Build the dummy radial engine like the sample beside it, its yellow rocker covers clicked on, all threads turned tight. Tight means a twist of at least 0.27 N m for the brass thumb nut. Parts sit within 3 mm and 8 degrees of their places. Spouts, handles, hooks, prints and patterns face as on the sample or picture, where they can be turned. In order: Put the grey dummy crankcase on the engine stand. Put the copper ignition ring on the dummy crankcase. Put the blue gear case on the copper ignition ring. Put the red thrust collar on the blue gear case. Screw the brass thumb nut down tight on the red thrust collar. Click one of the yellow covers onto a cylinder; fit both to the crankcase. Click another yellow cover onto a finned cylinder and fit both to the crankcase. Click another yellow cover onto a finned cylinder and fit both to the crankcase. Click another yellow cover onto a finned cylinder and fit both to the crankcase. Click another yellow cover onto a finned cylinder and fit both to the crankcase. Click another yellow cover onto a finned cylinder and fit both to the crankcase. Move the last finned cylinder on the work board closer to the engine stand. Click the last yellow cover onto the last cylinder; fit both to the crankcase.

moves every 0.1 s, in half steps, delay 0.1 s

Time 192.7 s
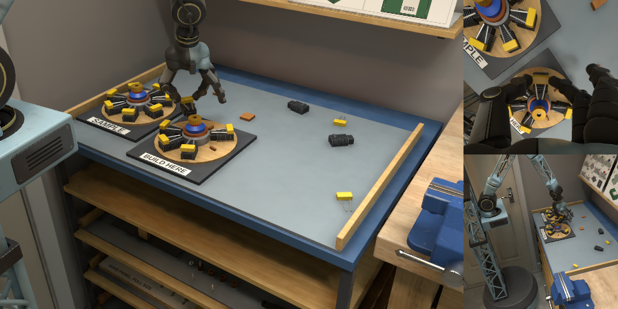C533 R467649559491596525595501530031t500472676i530594676m500526678r470594677e433482502

R503548498499502505500
R503544498499502505500
R500532496
R499518498
R499510498
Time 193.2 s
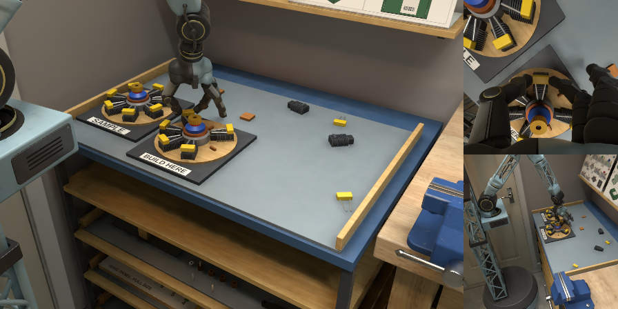C533 R467659559489596524596504529031t500472676i530594676m500526678r470594677e440488505

R502508499
R502506499
R500504500
R499504498t500508498m500488497r500500499
Rt500509497m500486496
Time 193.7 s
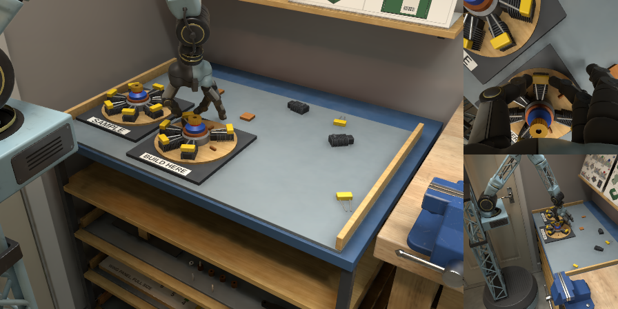C533 R467660559489596525596504529031t500472676i530594676m500526678r470594677e442489505

Rt500511497m500484495
Rt500512496m500482494
Rt500514495m500480493
Rm500479493
Rt500511497m500484495
R502500499t500503499m500495498
Rt500499500m500501500
Rt500499500
Rt500499500m500501500
R499498498t500499500
Rt500497500i500502499m500503500r500502499
R500492500t500495500m500505500
R500486500t500496500m500504500
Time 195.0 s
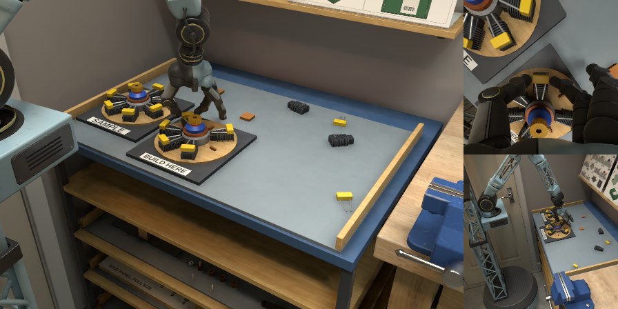C533 R467660559489596524596504528036t500469676i530595676m500528678r470595676e441489505

R500478500t500498500i500513493r500513493
R500476500t500498500i500516491m500502500r500517491
R504480500i500521487r500521487
R512486500500502500500i500514491m500502500
R532492502500506500500t500499500i500510494r500511492
